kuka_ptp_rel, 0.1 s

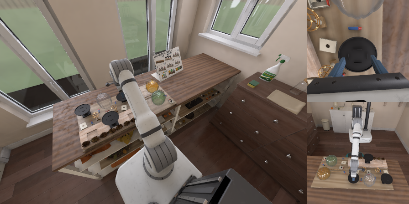R joints 10 57 71 0 52 -90, 720 -123 94, 0 0 -100, 98 -17 0, 69. Torso joints 543. Base. Head -40 49. Camera -17 100 791, 50 -42 -76, -64 -77 0

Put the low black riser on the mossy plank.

PTP_REL {A1 0.01, A2 0.64, A3 -0.01, A4 -0.01, A5 -0.67, A6 0.11}
